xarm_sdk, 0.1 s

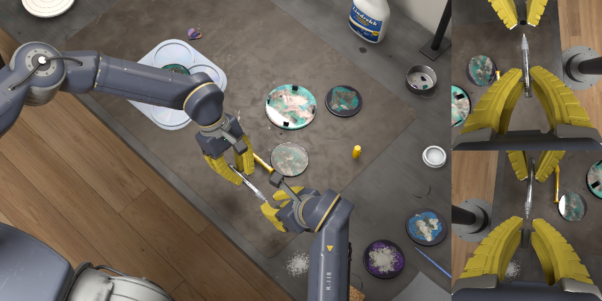R 479 -363 79, 29 53 -80, 87 -49 0, 15. L 532 -268 79, -24 -46 -86, -88 47 0, 12. Camera -208 -490 1634, 45 16 -88, 29 -96 -2
right.set_servo_cartesian([478.8, -362.9, 78.9, -179.8, -37.2, 60.9])
right.set_gripper_position(117)
left.set_servo_cartesian([531.9, -267.6, 79.3, 180.0, -31.1, -118.2])
left.set_gripper_position(91)

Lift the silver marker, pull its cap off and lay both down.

right.set_servo_cartesian([478.9, -362.9, 71.9, -179.9, -37.2, 60.8])
right.set_gripper_position(60)
left.set_servo_cartesian([532.0, -267.5, 72.2, 180.0, -31.1, -118.1])
left.set_gripper_position(56)
